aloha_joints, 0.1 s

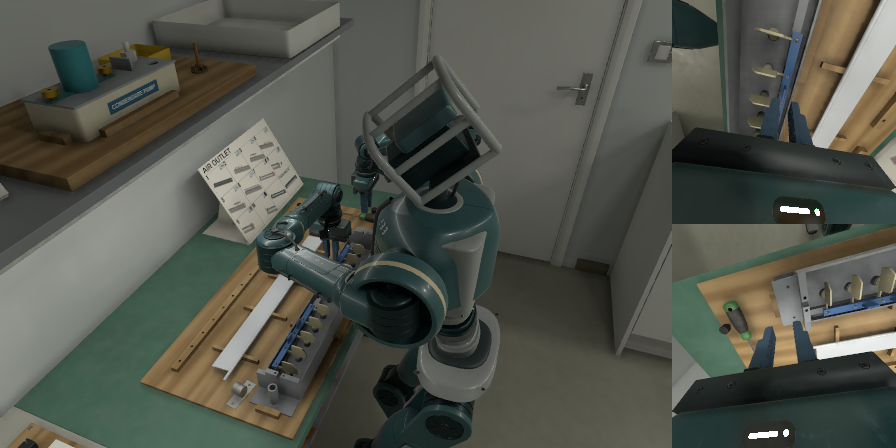R joints 74 93 -78 127 -92 86 -146, 313 -393 969, 0 -1 -100, 1 100 -1, 26. L joints 85 -16 -96 76 87 -84 3, 345 -175 929, 0 0 -100, 100 0 0, 14. Torso joints 420. Base. Camera -109 844 1828, 32 -75 -58, -93 -37 -3
[1.487, -0.281, -1.679, 1.332, 1.517, -1.471, 0.048, 0.12, 1.286, 1.628, -1.359, 2.208, -1.605, 1.508, -2.549, 0.23, 0.420, 0.000, 0.000, 0.000]

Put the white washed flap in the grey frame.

[1.497, -0.281, -1.666, 1.334, 1.526, -1.485, 0.047, 0.12, 1.286, 1.628, -1.358, 2.208, -1.605, 1.509, -2.549, 0.23, 0.420, 0.000, 0.000, 0.000]
